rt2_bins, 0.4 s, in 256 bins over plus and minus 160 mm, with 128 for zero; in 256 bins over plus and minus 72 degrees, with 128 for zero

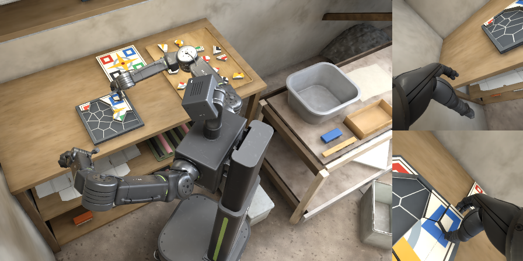R 637 -184 40, -1 -1 -100, 90 -44 0, 51, tips 13 6 105, 21 71 105, 5 70 105, -8 36 47, -18 35 43. L 519 270 110, 0 -1 -100, -98 18 0, 79, tips 13 7 104, 20 -85 106, 5 -85 105, -8 -34 55, -18 -33 50. Base. Camera -242 790 1492, 25 -54 -80, -87 -48 6

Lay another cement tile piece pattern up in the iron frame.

0 128 128 128 128 128 128 72 128 122 128 128 133 128 128 133 128 128 128 128 128 128 128 128 128 128 128 128 128 5 128 128 128 128 128 128 128 128 128 128 128 128 128 128 128 128 128 128
